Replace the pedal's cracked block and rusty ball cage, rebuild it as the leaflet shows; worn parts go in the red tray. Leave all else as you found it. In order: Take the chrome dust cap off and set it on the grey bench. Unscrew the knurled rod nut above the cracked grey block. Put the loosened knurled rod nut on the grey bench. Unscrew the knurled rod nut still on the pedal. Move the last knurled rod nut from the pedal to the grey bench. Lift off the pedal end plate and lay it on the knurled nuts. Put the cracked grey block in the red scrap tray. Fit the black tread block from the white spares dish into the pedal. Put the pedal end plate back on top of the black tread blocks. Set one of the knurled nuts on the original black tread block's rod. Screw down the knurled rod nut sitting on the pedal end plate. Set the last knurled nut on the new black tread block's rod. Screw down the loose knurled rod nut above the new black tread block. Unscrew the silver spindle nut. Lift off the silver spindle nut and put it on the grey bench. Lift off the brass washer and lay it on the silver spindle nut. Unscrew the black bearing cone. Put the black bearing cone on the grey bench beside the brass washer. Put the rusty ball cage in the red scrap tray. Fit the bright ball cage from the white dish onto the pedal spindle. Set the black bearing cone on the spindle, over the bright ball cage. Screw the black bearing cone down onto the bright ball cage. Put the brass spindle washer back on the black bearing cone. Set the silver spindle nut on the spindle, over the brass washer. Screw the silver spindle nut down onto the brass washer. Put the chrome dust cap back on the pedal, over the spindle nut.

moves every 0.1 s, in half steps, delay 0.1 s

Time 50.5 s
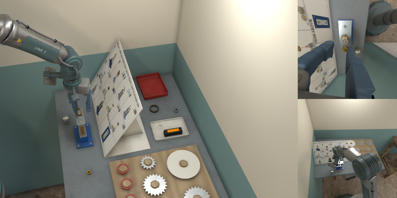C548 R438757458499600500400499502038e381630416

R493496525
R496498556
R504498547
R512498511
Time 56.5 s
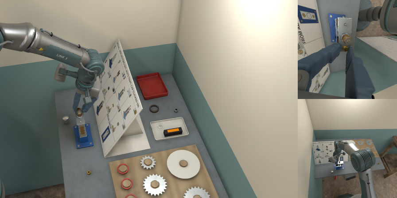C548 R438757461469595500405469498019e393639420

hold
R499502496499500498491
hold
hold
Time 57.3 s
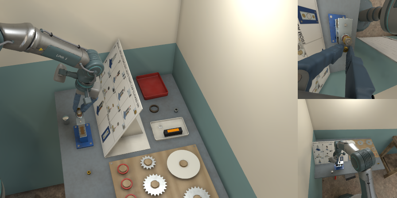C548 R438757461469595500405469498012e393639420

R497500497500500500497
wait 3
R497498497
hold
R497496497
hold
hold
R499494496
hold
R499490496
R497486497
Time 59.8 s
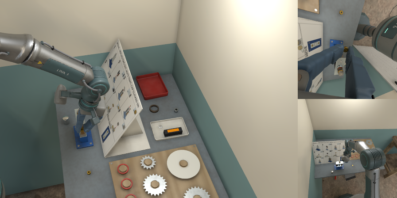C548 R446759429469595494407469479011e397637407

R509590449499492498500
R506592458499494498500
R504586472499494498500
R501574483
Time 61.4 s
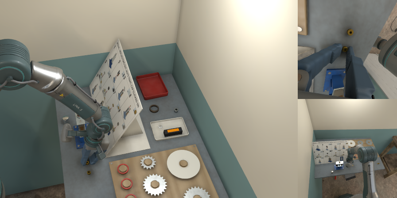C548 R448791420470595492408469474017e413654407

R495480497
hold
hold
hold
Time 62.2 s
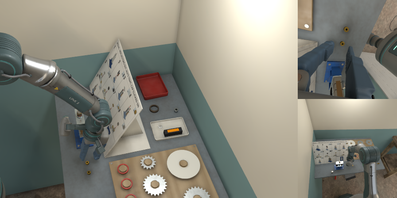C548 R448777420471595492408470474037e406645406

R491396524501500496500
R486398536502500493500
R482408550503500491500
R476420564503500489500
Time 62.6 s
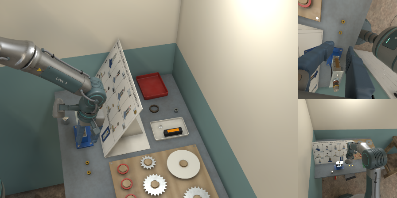C548 R446759426475597493407474474037e396636405

R472444578504500486500
R468468587504500486500
R470498578504500486500
R476520566505500488500
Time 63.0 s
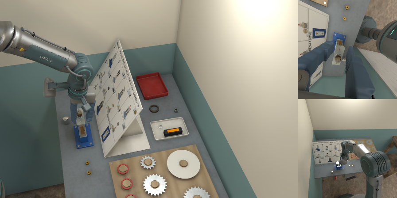C548 R440750444486599495405486473037e383629410

R485534540504500493500
R492534521
R495522506
R496506501502500499500
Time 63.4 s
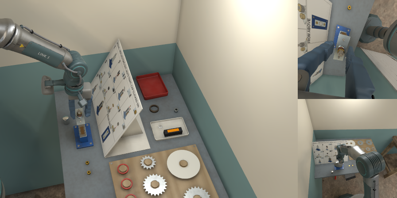C548 R438756450489599497404489473037e383630414

hold
hold
R496502499
R496508499
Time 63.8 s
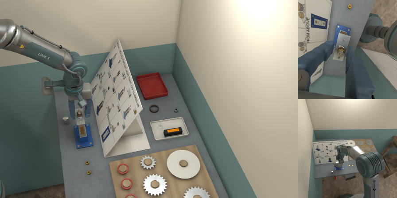C548 R437757451490599497404489473037e384630414

R496512501
R498510501
R500508500502502499500
R500506500
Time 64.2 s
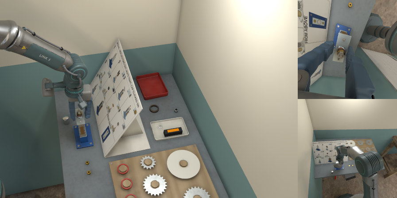C548 R437759451490599497404489473037e384631415

hold
hold
R499498498499500498488
hold
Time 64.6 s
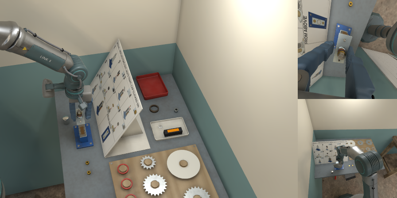C548 R438760451490599498404490474037e385632415

hold
hold
hold
R498496499500500500493
R498496499500500500504
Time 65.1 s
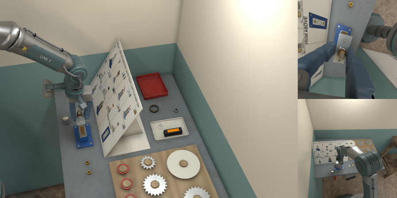C548 R438760451490600498404490474031e385632415

hold
hold
R497498497
hold
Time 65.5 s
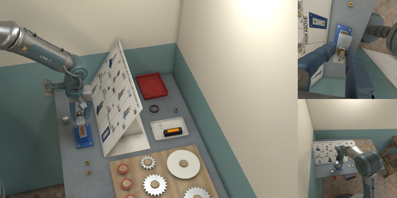C548 R438760451490600498404490474031e385632415

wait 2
R498496499
R498494499
R498492499
R498490499
R498488499
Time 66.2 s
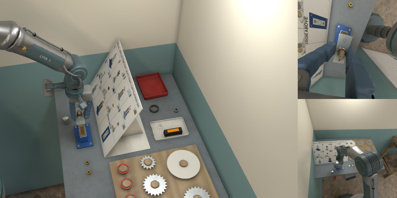C548 R438759451490599498404490474031e385631415

R498484499
R498476499
R497470497
R497466497
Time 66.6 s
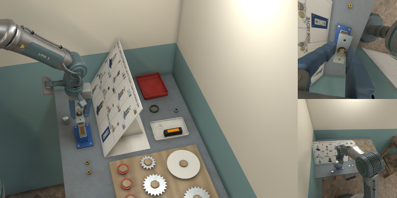C548 R438756451490600498404490474031e383630414

R498466499
R498472499
R499478496
R506470477
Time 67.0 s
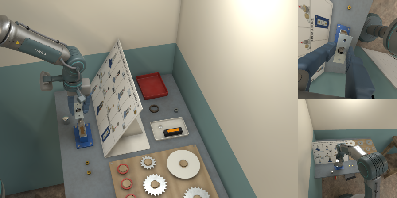C548 R437750451490599498404490474031e381628413

R511462455
R518480423
R523510405
R524542401
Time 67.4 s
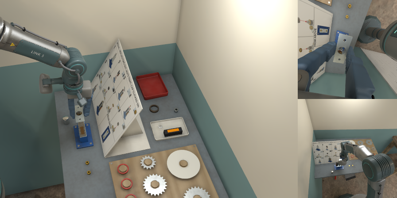C548 R441747438490600498404490474031e380626406

R524558407
R518574417
R517582426
R512592438
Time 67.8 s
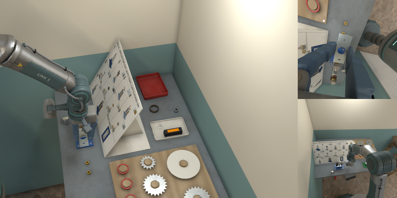C548 R446762420490599498404490474031e389630401

R510596451
R506592467
R504582478
R499566490
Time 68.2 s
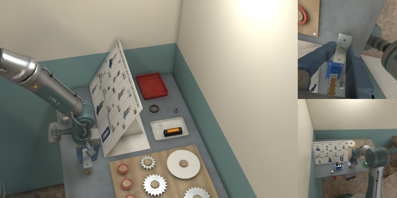C548 R449779413490599498404490474031e399637400

R498550494
R498534499500500500500
R498524499
R498514499
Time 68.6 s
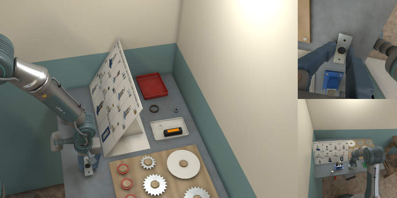C548 R449789412490599497404489474031e406644401

R499506498499500498510
R499500498500500500506
hold
R498498499
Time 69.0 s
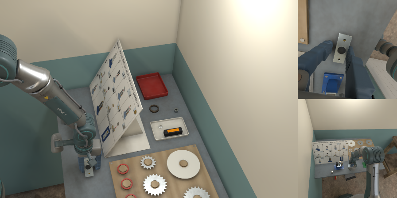C548 R449791412490599497404489474037e407646402

R498496499
R496486499
R495478497
R495480497
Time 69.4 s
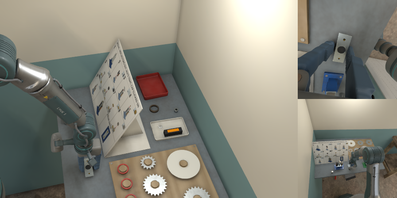C548 R448789412490599497404489474037e406644401

hold
hold
hold
R497470509513500500497
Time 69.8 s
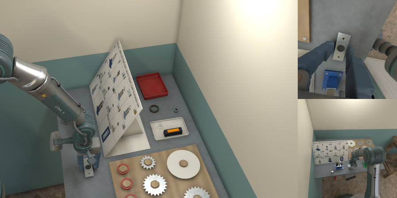C548 R448788412490599497404489474037e406644401

R493440523526502504500
R485418540547504509500
R481416554563504514500
R482418564574504515500
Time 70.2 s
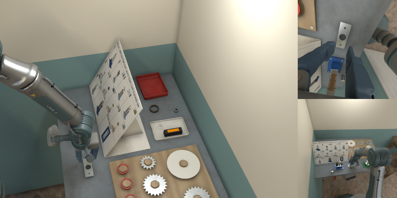C548 R446774420484596525404491473034e400637394

R485422567577504514500
R483426568577504514500
R483430566577504514500
R485438561574504515500
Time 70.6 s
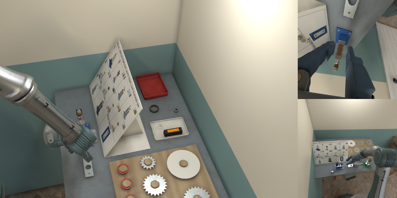C548 R443761432478573564404496472034e401637387

R487448554569504514500
R489460545560502513500
R488474537551502509500
R490492528538502509500
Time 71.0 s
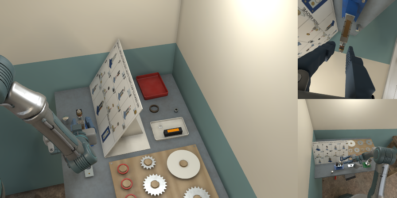C548 R441752442474537589404499472034e409645384

R491506519527502506500
R495508510516502504500
hold
hold
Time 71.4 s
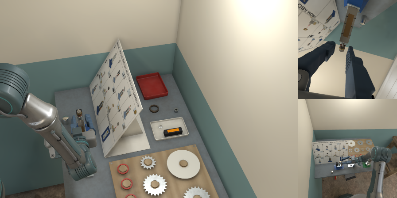C548 R440753445474521594404500473034e416654383

hold
hold
hold
R498498501
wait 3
R500510500
R502522499500498500500
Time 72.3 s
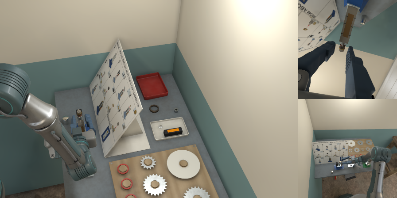C548 R440753446474521594404500473034e416654384

R502538499
R500548500
R498544501
R500530500
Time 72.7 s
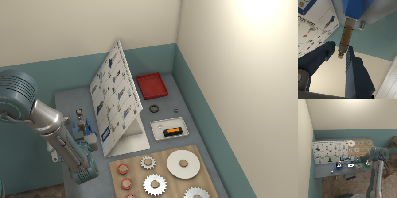C548 R441762446473520594404500472034e422662384

R502514499
R502504499
R500500500
hold
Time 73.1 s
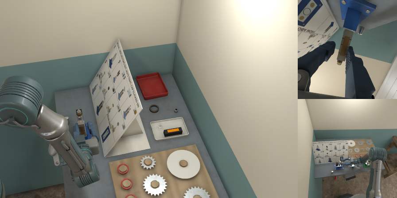C548 R441765446473520594404500472034e423664384

R498498501500500500478
hold
hold
hold
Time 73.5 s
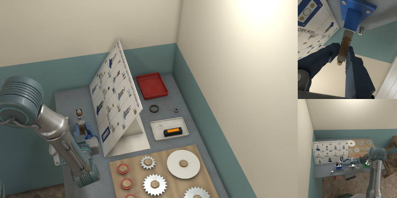C548 R441765446473520594404500472021e423664384

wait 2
R498494499
R498490499
R498480499
R498468499
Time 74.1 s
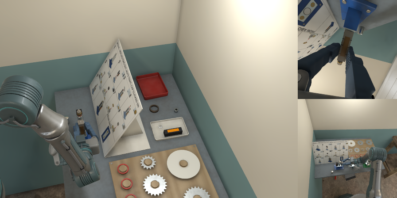C548 R441764446473521594404500472021e423664384

R499448498
R498430499
R498422499
R498424499
